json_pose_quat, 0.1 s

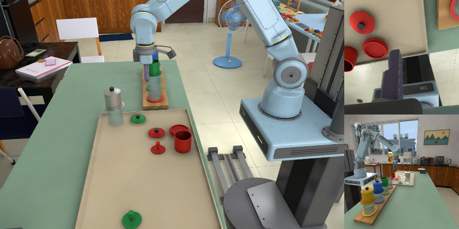R 579 -33 1016, 0 -1 -100, -2 -100 1, 72. Base. Camera 587 881 1428, -9 -84 -54, -99 11 0
{"arm": {"position": [0.579, -0.033, 1.016], "rotation": [0.005, 1.000, -0.008, 0.002], "gripper": 0.072}, "base": [0.000, 0.000, 0.000]}

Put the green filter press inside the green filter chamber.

{"arm": {"position": [0.583, -0.007, 1.011], "rotation": [0.004, 1.000, -0.008, 0.002]}}
